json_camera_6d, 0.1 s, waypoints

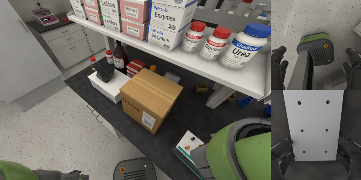R 705 342 710, 0 63 78, -6 -78 63, 94, tips 18 -57 147, 18 53 147, -18 53 147, -18 -57 146. L -441 673 732, 29 62 73, 12 -78 62, 126, tips 18 74 147, 18 -74 147, -18 -74 147, -18 74 147. Base. Head -8 51. Camera 1687, 0 -62 -78
{"right": {"position": [0.705, 0.342, 0.710], "rotation": [-0.998, 0.043, -0.035, -0.056, -0.778, 0.626], "gripper": 0.094, "thumb": [0.018, -0.057, 0.147], "index": [0.018, 0.053, 0.147], "middle": [-0.018, 0.053, 0.147], "ring": [-0.018, -0.057, 0.146]}, "left": {"position": [-0.441, 0.673, 0.732], "rotation": [-0.949, 0.092, 0.301, 0.120, -0.779, 0.616], "gripper": 0.126, "thumb": [0.018, 0.074, 0.147], "index": [0.018, -0.074, 0.147], "middle": [-0.018, -0.074, 0.147], "ring": [-0.018, 0.074, 0.147]}, "base": [0.000, 0.000, 0.000], "head": [-0.141, 0.898]}

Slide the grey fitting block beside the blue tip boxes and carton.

{"right": {"position": [0.695, 0.320, 0.727], "rotation": [-0.994, 0.083, -0.069, -0.108, -0.774, 0.624], "gripper": 0.079, "thumb": [0.019, -0.037, 0.148], "index": [0.018, 0.021, 0.145], "middle": [-0.018, 0.021, 0.144], "ring": [-0.018, -0.020, 0.144]}, "left": {"position": [-0.441, 0.673, 0.733], "rotation": [-0.948, 0.099, 0.303, 0.118, -0.776, 0.620], "gripper": 0.126, "thumb": [0.018, 0.074, 0.147], "index": [0.018, -0.074, 0.147], "middle": [-0.018, -0.074, 0.147], "ring": [-0.018, 0.074, 0.147]}, "base": [0.000, 0.000, 0.000], "head": [-0.141, 0.898]}
